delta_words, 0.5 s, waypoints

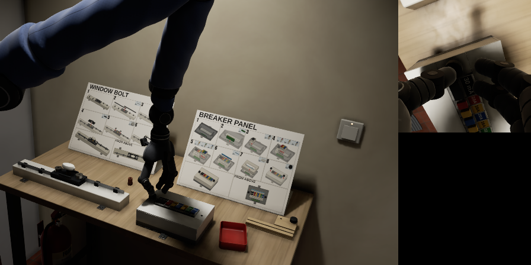R -73 726 1184, 0 100 1, 72 0 70, 21, tips 0 -22 177, 15 21 179, -15 22 178. Base. Camera 829, 4 40 92, 100 -9 0

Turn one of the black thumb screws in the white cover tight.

R left 10 up 3 away 3 ccw 35 open 2t500498500i500500500m500500500 B500500500
